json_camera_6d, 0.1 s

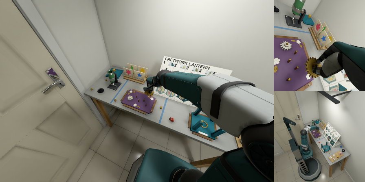R 86 -5 663, 0 66 75, -22 -74 64, 5, tips 16 32 124, 16 60 125, 6 44 63. Base. Head 25 49. Camera 622, 0 -66 -75
{"arm": {"position": [0.086, -0.005, 0.663], "rotation": [-0.975, 0.169, -0.142, -0.221, -0.735, 0.641], "gripper": 0.005, "thumb": [0.016, 0.032, 0.124], "index": [0.016, 0.060, 0.125], "middle": [0.006, 0.044, 0.063]}, "base": [0.000, 0.000, 0.000], "head": [0.435, 0.856]}

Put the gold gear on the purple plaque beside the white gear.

{"arm": {"position": [0.036, -0.014, 0.675], "rotation": [-0.953, 0.225, -0.200, -0.301, -0.720, 0.625], "gripper": 0.000, "thumb": [0.016, 0.042, 0.121], "index": [0.017, 0.051, 0.122], "middle": [0.006, 0.044, 0.063]}, "base": [0.000, 0.000, 0.000], "head": [0.435, 0.856]}
